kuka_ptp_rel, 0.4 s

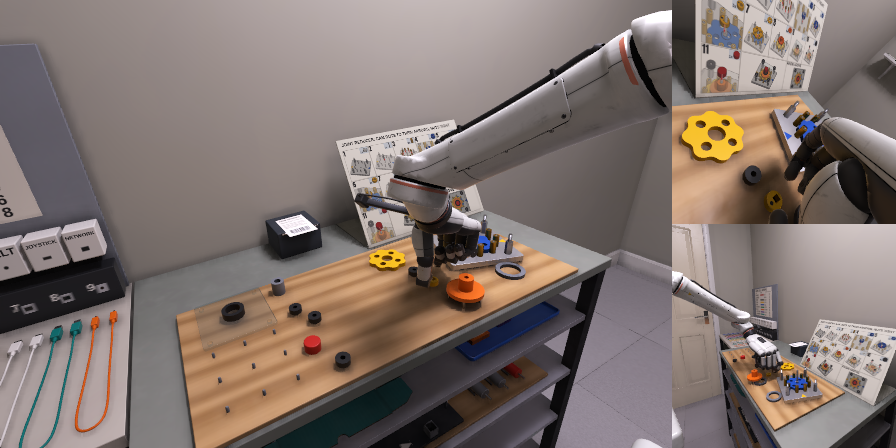R joints 0 5 117 -65 67 83, 556 -130 834, 1 -4 -100, 26 -97 4, 25, tips 23 33 155, 24 97 157, 9 62 105, -14 57 94, -30 55 84. Torso joints 332. Base. Camera 187 414 1257, 71 -56 -42, -65 -76 -8

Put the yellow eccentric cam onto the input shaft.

PTP_REL {A1 -0.13, A2 0.21, A3 0.30, A4 -0.38, A5 -0.17, A6 0.79}
GRIP(21.1)
SET_thumb({thumb_x 0.7, thumb_y 2.8, thumb_z 0.0})
